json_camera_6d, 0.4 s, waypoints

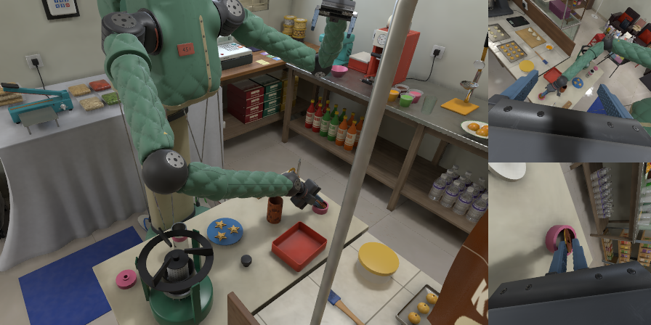R 298 157 1339, 66 37 65, 63 -75 -20, 12. L 292 -446 1119, -30 90 -33, -95 -27 15, 110. Camera 956, 2 -81 -59
{"right": {"position": [0.298, 0.157, 1.339], "rotation": [-0.415, -0.543, 0.730, 0.625, -0.753, -0.205], "gripper": 0.012}, "left": {"position": [0.292, -0.446, 1.119], "rotation": [-0.043, -0.355, -0.934, -0.952, -0.268, 0.145], "gripper": 0.110}}

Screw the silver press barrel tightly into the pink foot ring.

{"right": {"position": [0.266, 0.120, 1.294], "rotation": [-0.416, -0.543, 0.729, 0.625, -0.753, -0.205], "gripper": 0.012}, "left": {"position": [0.292, -0.446, 1.119], "rotation": [-0.044, -0.355, -0.934, -0.953, -0.267, 0.146], "gripper": 0.110}}
